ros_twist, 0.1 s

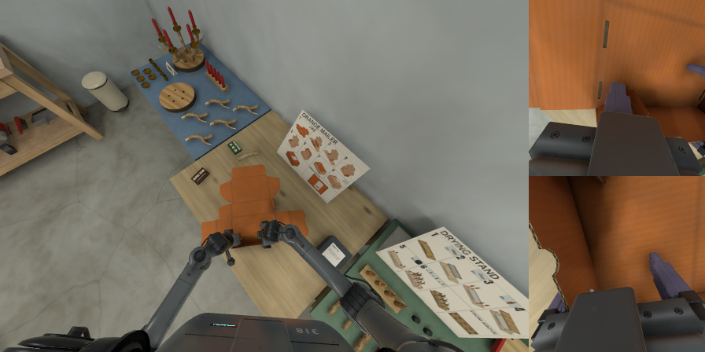R 259 8 17, -3 18 -98, 99 17 0, 93. L 240 141 28, 15 -21 -97, 15 -96 23, 0. Base. Camera 216 3 965, 36 2 -93, 6 -100 0

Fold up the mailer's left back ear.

right_twist: {linear: {x: 0.000, y: 0.000, z: 0.000}, angular: {x: 0.00, y: 0.00, z: 0.00}}
right_gripper: {position: 0.094}
left_twist: {linear: {x: -0.026, y: 0.140, z: 0.000}, angular: {x: 0.09, y: -0.04, z: 0.00}}
left_gripper: {position: 0.000}
cmd_vel: {linear: {x: 0.000, y: 0.000}, angular: {z: 0.00}}
